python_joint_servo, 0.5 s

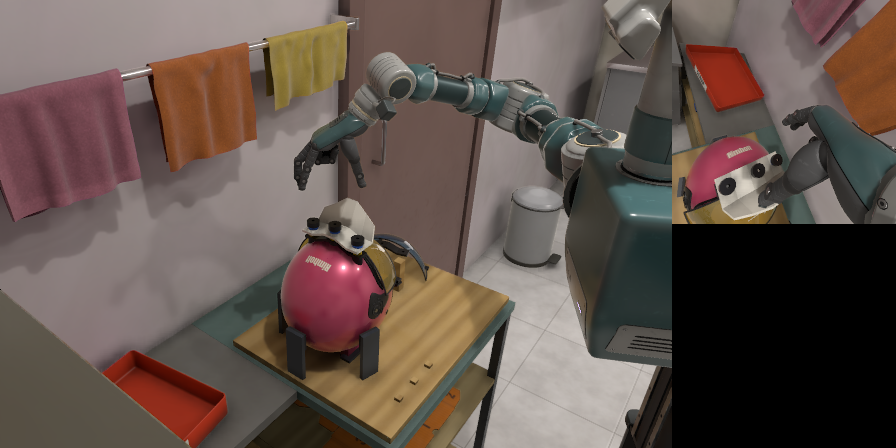R joints 75 78 -58 118 79 -73 26, 496 -280 1193, 1 1 -100, 97 23 1, 96, tips 15 -11 123, 24 103 125, 6 105 125, -10 40 67, -22 39 60. Torso joints 805. Base. Camera 308 642 1639, 17 -85 -50, -98 -19 0
arm.servo_j([1.313, 1.366, -1.011, 2.057, 1.383, -1.271, 0.457])
arm.gripper.move(0.096)
arm.move_thumb(0.015, -0.011, 0.123)
arm.move_index(0.024, 0.103, 0.125)
arm.move_middle(0.006, 0.105, 0.125)
arm.move_ring(-0.010, 0.040, 0.067)
arm.move_little(-0.022, 0.039, 0.060)
torso.move(0.805)
base.move(0.000, 0.000, 0.000)

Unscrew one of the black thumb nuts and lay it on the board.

arm.servo_j([1.250, 1.403, -1.038, 2.075, 1.347, -1.190, 0.463])
arm.gripper.move(0.054)
arm.move_thumb(0.015, 0.013, 0.124)
arm.move_index(0.024, 0.076, 0.125)
arm.move_middle(0.006, 0.081, 0.125)
arm.move_ring(-0.010, 0.040, 0.066)
arm.move_little(-0.021, 0.039, 0.060)
